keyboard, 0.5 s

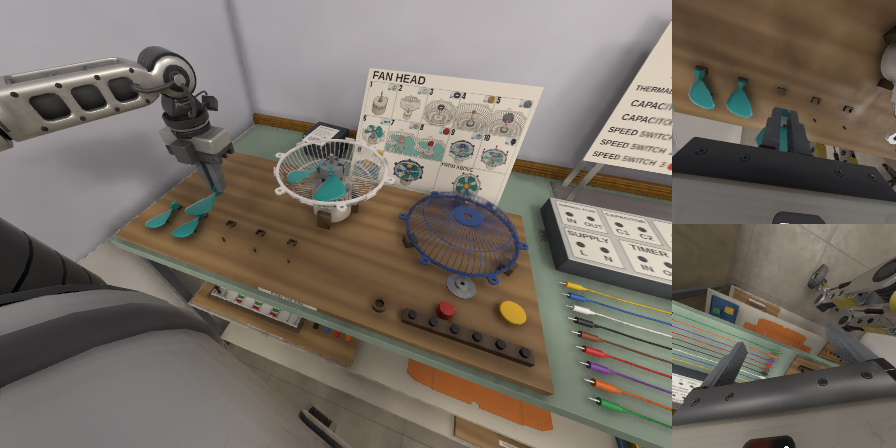R 398 218 -133, 0 100 0, -96 0 -29, 110. L -252 330 424, 0 100 0, 95 0 -31, 10. Base. Head 32 47. Camera 477, 0 73 68, 100 0 0

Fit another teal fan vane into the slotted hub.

L> d89 r52 w15 q30 x10
